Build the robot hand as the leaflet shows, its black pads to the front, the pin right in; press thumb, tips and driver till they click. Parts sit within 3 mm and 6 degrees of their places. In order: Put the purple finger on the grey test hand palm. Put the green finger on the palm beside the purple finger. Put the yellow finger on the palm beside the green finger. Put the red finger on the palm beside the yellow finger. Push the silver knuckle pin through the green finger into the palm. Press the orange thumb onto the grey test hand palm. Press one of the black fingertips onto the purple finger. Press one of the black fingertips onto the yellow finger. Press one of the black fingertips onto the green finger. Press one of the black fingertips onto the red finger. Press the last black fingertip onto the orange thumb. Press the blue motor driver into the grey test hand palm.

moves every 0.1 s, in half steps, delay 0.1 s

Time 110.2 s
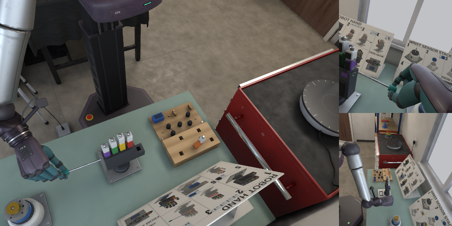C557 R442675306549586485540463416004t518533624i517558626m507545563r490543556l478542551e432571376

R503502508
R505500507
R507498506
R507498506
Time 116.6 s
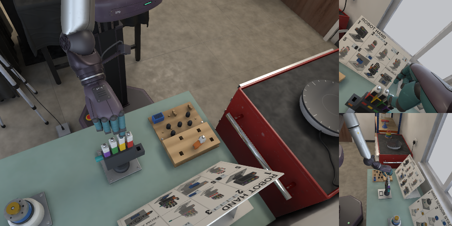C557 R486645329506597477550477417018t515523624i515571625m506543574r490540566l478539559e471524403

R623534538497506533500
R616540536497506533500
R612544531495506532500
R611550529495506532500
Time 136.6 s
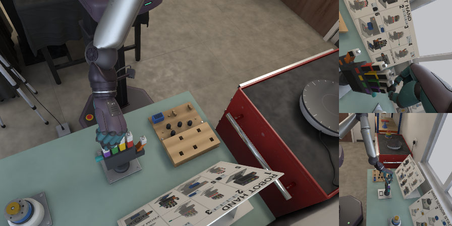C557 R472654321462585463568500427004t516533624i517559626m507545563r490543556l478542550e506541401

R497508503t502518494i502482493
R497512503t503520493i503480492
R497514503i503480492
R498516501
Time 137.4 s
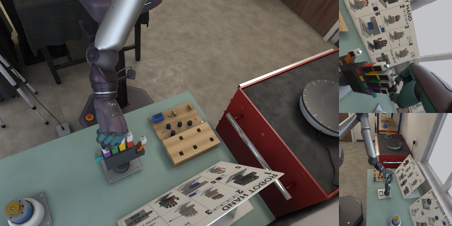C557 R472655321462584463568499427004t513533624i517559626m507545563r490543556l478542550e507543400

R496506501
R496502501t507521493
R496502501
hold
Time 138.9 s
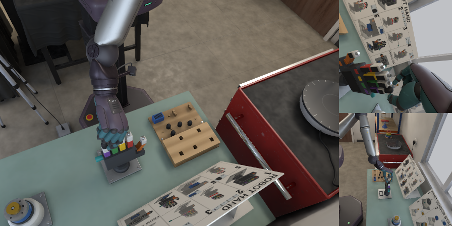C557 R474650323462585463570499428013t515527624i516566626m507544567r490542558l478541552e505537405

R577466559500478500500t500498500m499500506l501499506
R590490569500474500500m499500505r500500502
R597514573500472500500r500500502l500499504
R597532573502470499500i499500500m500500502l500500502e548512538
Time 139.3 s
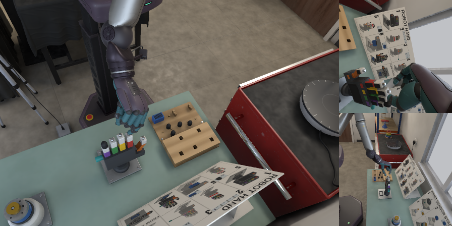C557 R489647334468584457580499440016t515525624i516569625m506544573r490541562l478539558e508531416

R595544572502470499500r500500502
R590554571502470499500r500500502l501500501
R585562569500470500500
R584566565500470500500
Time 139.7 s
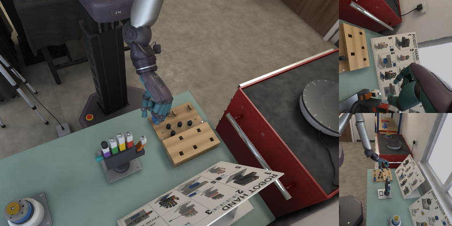C557 R507656346476585453590500456016t515525624i515569625m506544574r490541565l479539560e518537421

R580572562500470500500r500499501
R580576560499470498500
R575580560499470498500r500499501e562576511
R573582558502470499500e558580513
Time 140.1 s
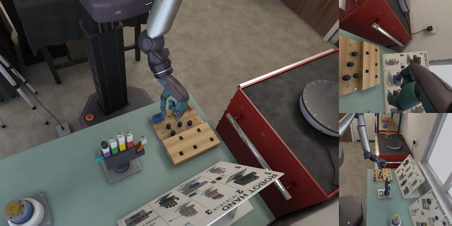C557 R522669357486585449596500473016t515525624i515569625m506544574r490540566l479539560e529548423

R572586557502470499500e554582512
R569588553502472499500
R563586549499474498500
R557580545499480498500
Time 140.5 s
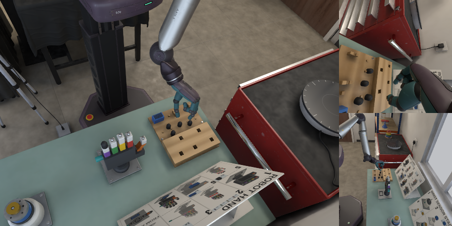C557 R535685367495585448600500490016t515525624i515569625m506544574r490540566l479539560e538563425

R545566537500486500500
R533548526
R516528515
hold
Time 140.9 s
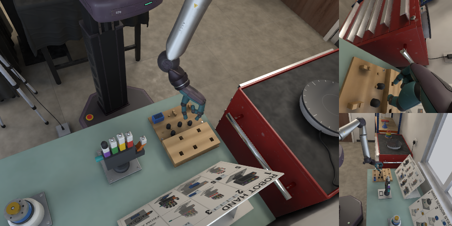C557 R542695372498585447600500496016t515525624i515569625m506544574r490540566l479539560e542571427

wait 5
R497498499
hold
hold
R496510500
R496524500
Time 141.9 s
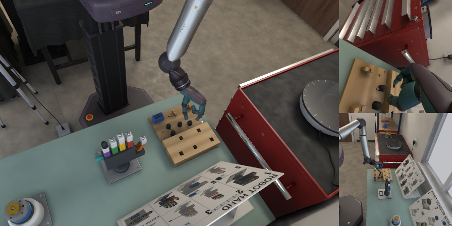C557 R543696372498585447600500496016t515525624i515569625m506544574r490540566l479539560e542572427

R496534500
R496534501499500498500
R496526501
R496520501t500505500i500496500
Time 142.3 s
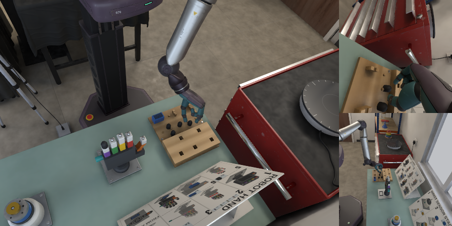C557 R542701372498585447600500496016t515525624i515569625m506544574r490540566l479539560e543578426

R498512501
Rt500505500i500496500
R498502501t500504500i500495500
Rt500504500
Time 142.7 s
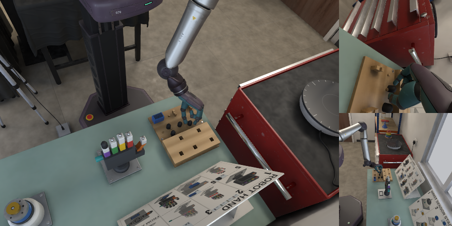C557 R542704372498585447600500496009t515530624i515565625m506544574r490540566l479539560e543580426

Rt500504500i501495500
Rt500504500i501495500
Rt500503499i500496499
Rt501509497i501491497m500500498r500500498l500500498
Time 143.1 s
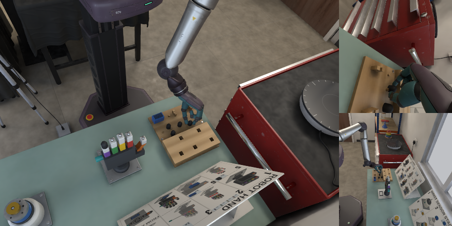C557 R542704372498585447600500496005t515532625i516562626m506544574r490540566l479539560e543580426

Rt501515495i502486495m500500497r500500497l500500497
R497496499t501516495i502486495l501500497
R496476500t501516495i502485495m500500497r500500497l501500497
R492452496m500500497r500500497
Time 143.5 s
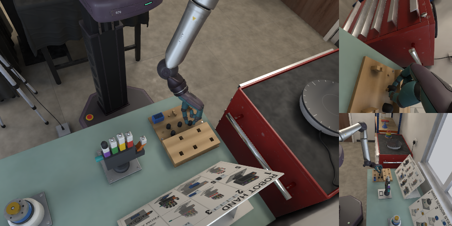C557 R542703372498585447600500497003t515534624i515561625m506544571r490540563l479539557e543579426

R483422489500504500500t502515495m500500497l500500498e487428511
R472400481500510500500m500500497r500500497l500500498
R457388469500516500500
R446386463500518500500m500500497r500501497l500501498
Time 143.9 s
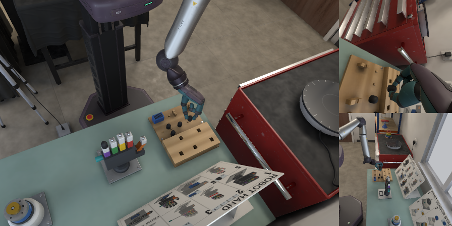C557 R538687369496585447600500492003t515534624i515560625m506544567r490540559l479539554e539564427

R437390457500520500500
R431396453500520500500
R426402449500520500500m500500497r499501499l500501498
R422406446500520500500e435418492
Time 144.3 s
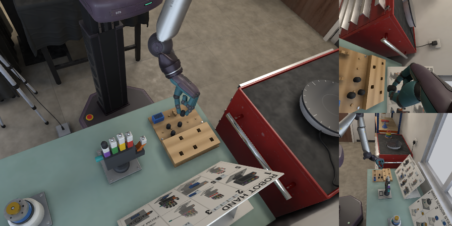C557 R527668361490585448598499480004t515534624i515560625m506544565r490541557l479540552e529546425

R419410442500520500500
R416416439500522500500m500501499r500501499l500501499
R411422437500522500500
R407430434500520500500
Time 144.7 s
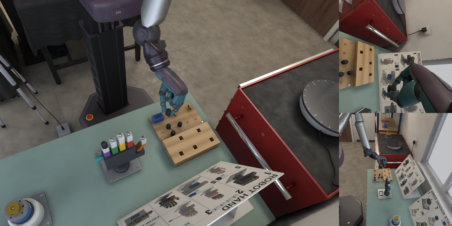C557 R512652350483585450594499467004t515534624i515560625m506545563r490542556l478542551e516533423

R404438431500520500500e439462478
R401446428501520502500e445474473
R396458427501520502500e455488465
R396472426498520501500
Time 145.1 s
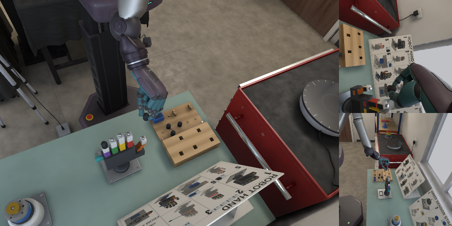C557 R494642337477585453590500455004t515534624i515560625m506545563r490542556l478542551e505527418

R400494430498518501500
R411512439500514500500
R437528457
R463536475
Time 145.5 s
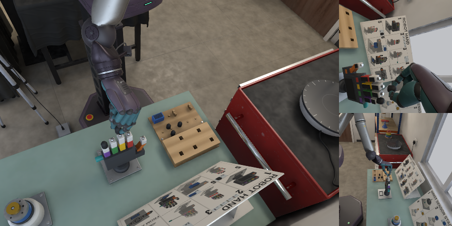C557 R479643326472585455585500448004t515534624i515560625m506545563r490542556l478542551e501530410

R485528493
hold
R499502503
hold
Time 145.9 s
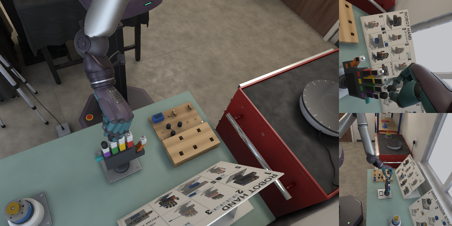C557 R476647324472585455585500447004t515534624i515560625m506545563r490542556l478542551e501535404

R498500501
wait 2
R499500503
R500502504
R500506504498500501500
R500508504
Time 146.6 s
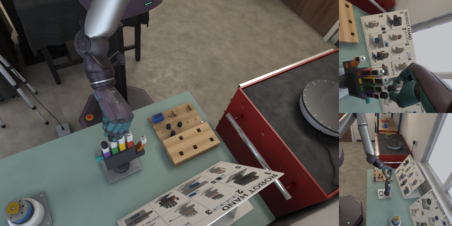C557 R476648324472585455585500447004t515534624i515560625m506545563r490542556l478542551e501535403

R499510503
R498508501
R498510501
R498510501
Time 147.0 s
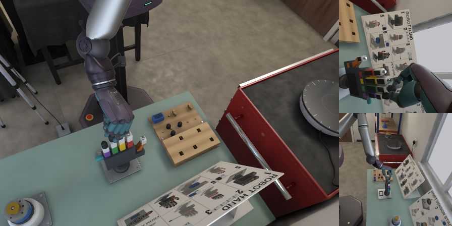C557 R477649324472584454585500447004t515534624i515560625m506545563r490542556l478542551e502537402

R499508503
hold
hold
hold
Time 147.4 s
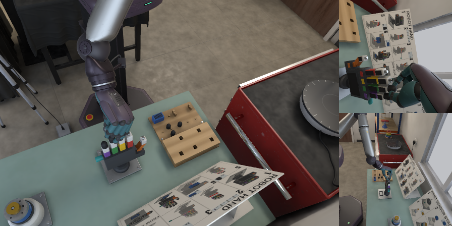C557 R477650325472584454585500447004t515534624i515560625m506545563r490542556l478542551e503537402

R498506501t502518494i503482493r500501500
R498510501t503519493i504481492
R498512501t503520493i504480492
R499514503
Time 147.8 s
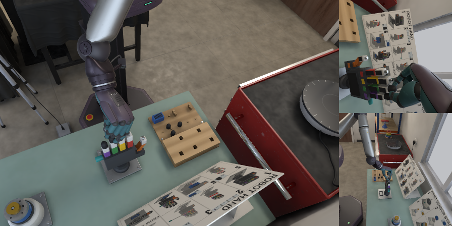C557 R477651324472584454585499447004t515534624i517560625m506545563r490543556l478542551e503538401

R499514503
R499514503502500499500
hold
Rt506520493
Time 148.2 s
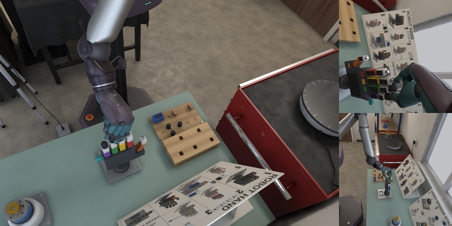C557 R477651324472584454585499447004t513534624i518560625m506545563r490543556l478542551e503538401

R498506501
R498500501
hold
R499500503t507520492
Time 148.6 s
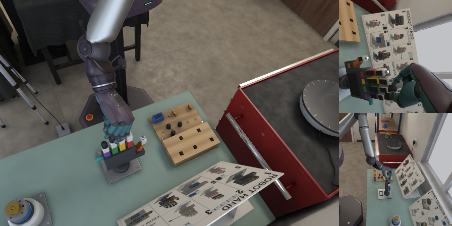C557 R477651324472585455585499447004t514534624i518560625m506545563r490543556l478542551e503538401

hold
hold
hold
Rt507520493
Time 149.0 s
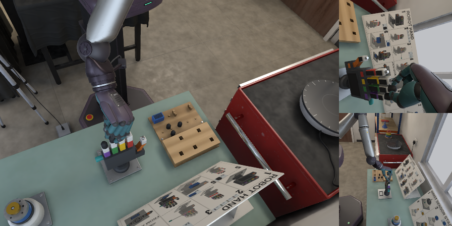C557 R477651324472585455585500447004t515534624i518560625m506545563r490543556l478542551e502538401

Rt504510497i500490497
R499500503t499500500i500499500
Rt500498500i500502500
Rt500496500i500504500
R501492504t501494500i500506500m500499503r500499502l500499501
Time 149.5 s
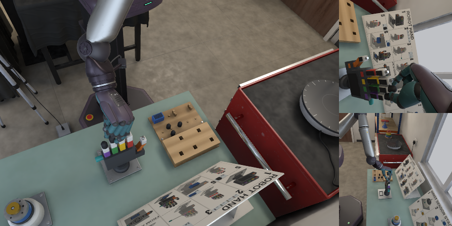C557 R477651325472585455585500447008t514531624i518563626m506545563r490543556l478542551e502538402

R508476510500498500500t501494500i498506500m500499506r500500504l501497503
R526466524500494500500r500499504l501498505
R548468544500490500500i498502500m500500506r500497504l501499503e512466551
R569486560500486500500m500500505r500497504l500501504e525476555
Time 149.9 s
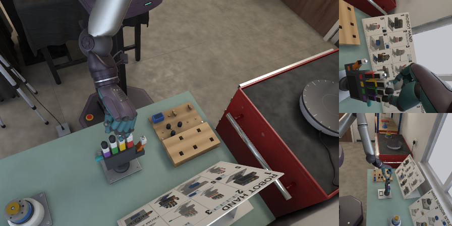C557 R481647328474585454587500450016t515526624i516568626m506544569r490541561l479539555e503533407

R583506569500482500500i499500500m500500502r500499505l500500504e534490547
R586530573500478500500m500500502
R584544571500478500500m500500502r500500502l501499503
R579558569500478500500r500500501
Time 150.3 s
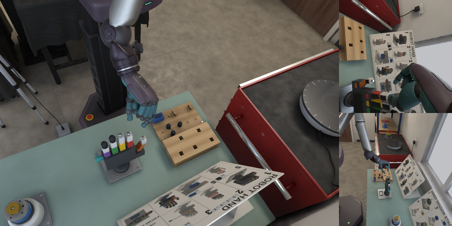C557 R497650341479585451592500461016t515525624i515569626m507544572r490540565l479539559e510533414

R576566568500478500500
R573572565500478500500m500500501
R568576562502478499500e563566502
R565580559502478499500e562574501
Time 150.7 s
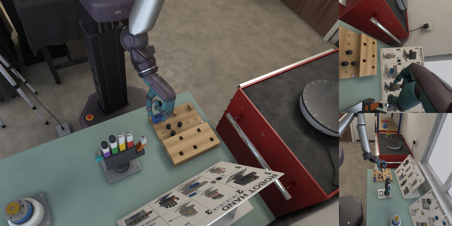C557 R511663352486585449596500474016t515525624i515569626m507544574r490540566l479539560e520542415

R563586556500478500500
R562588554500478500500
R557592551500478500500
R554590548499478498500
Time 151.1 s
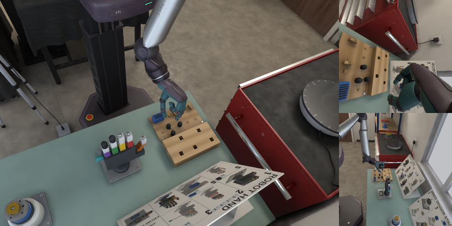C557 R523679362493585448599501487016t515525624i515569626m507544574r490540566l479539560e531556416

R549586546499482498500
R542574538499486498500
R530558529
R520536518
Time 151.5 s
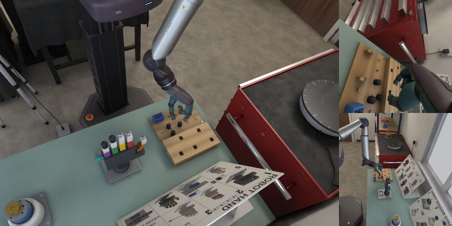C557 R531693369498585447600500496016t515525624i515569626m507544574r490540566l479539560e537569416

R507518508
R501506504502500499500
R498500501
hold
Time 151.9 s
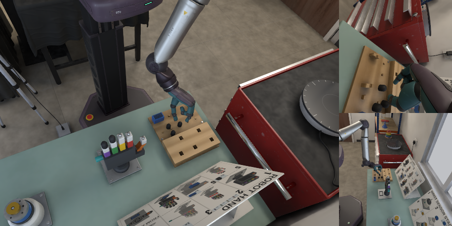C557 R532696370498585447600500497016t515525624i515569626m507544574r490540566l479539560e537571417

hold
R496510501
R496524501
R496534501
R496534501
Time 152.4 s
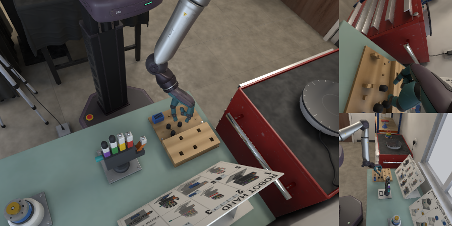C557 R532698370498585447600500497016t515525624i515569626m507544574r490540566l479539560e538575416

R498528501e506534500
R498520501t500504500i500494500
R498512501
Ri500494500
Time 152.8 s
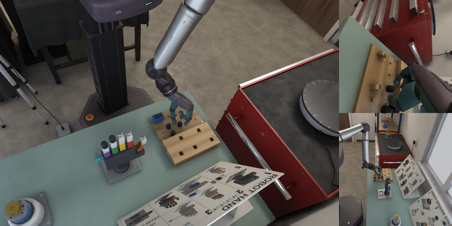C557 R532703370498585447600500497013t515527624i515566626m507544574r490540566l479539560e539580416

Rt500503501i501494500
Rt500503500i501494500
Rt500504500i501494500
Rt500501500i500498500
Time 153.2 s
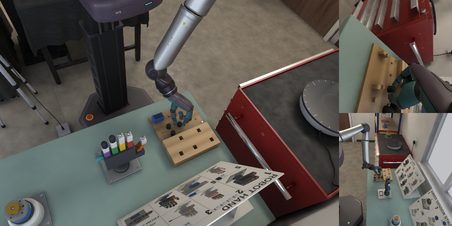C557 R532704370498585447600500497007t515530625i516560626m507544574r490540566l479539560e539580416

Rt501507498i501493497m500500499r500500499l500500499
Rt501513496i502487495m500500497r500500497l500500497
Rt502517494i503483493
R496496500t501516495m500500497r500500497l501500497
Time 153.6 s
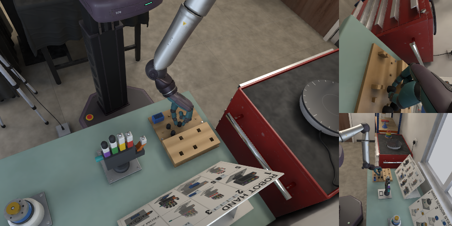C557 R532704370498585447600500497004t515532624i516559626m507544572r490540564l479539557e539580416

R495480498m500500497r500500497l501501497
R490460495m500500497
R477432483500506500500m500500497r500500497l500500498
R464412473500512500500m500500497r500500497l500500498
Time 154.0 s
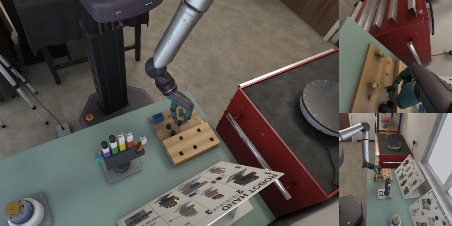C557 R531698369498585447600500496004t515532624i517558625m507544568r490540561l479540555e537574416

R454400462500518500500
R447396455500522500500m500500497r500501498l500501498
R441398451500524500500
R438398448500524500500t502515495i502484494m500500497r500501498e449406506
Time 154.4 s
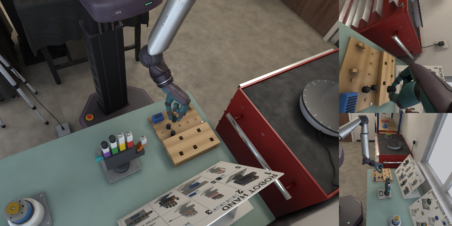C557 R522679361491585448599500483004t515532624i517558625m507544565r490540558l479540552e530556415

R435402445500524500500
R434404443500524500500m500501498r499501499l500501499
R429408441500524500500
R426412438500524500500
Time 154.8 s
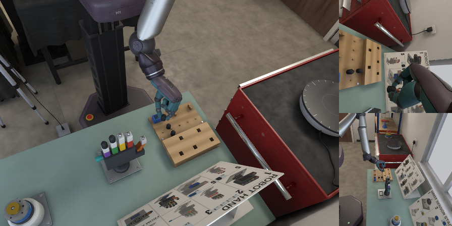C557 R512664352485585450596500471005t515532624i516558625m507545563r490541557l478541552e522544416

R423418435500524500500r500502499
R421424431498524501500
R417434431498524501500e444462493
R416442429500522500500e450474486
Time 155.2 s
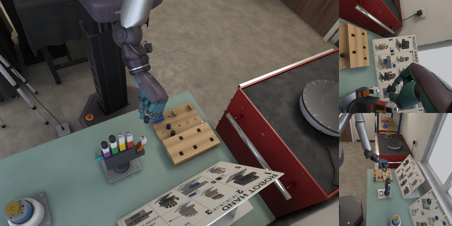C557 R496648339477585453589500455005t515532624i516558625m507545563r490543556l478542551e507530415

R421460435500518500500
R432476442500512500500
R452498462
R471510479
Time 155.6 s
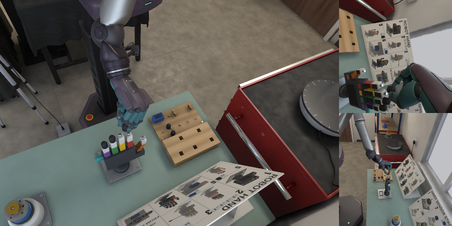C557 R484643328473585455585500447005t515532624i516558625m507545563r490543556l478542551e501529410

R486512492
hold
hold
hold
